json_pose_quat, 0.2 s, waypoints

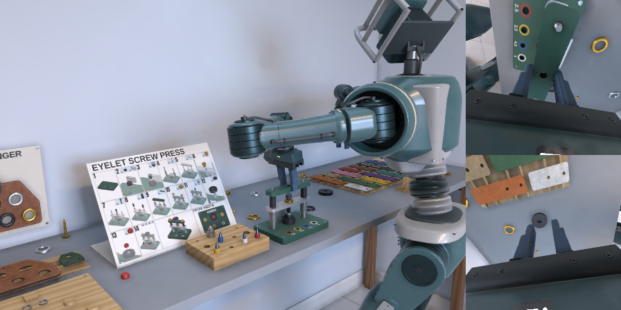R 351 -339 195, -1 -1 -100, -96 27 1, 29. L 350 105 145, -5 -17 -98, 96 -26 0, 35. Base. Camera -272 1241 540, 58 -78 -22, -81 -59 -3
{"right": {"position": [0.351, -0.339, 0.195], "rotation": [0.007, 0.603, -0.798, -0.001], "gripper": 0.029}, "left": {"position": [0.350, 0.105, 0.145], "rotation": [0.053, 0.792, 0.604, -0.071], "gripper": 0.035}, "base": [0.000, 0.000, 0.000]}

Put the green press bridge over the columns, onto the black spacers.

{"right": {"rotation": [-0.001, 0.603, -0.798, -0.001], "gripper": 0.039}, "left": {"rotation": [0.053, 0.791, 0.605, -0.074], "gripper": 0.045}}
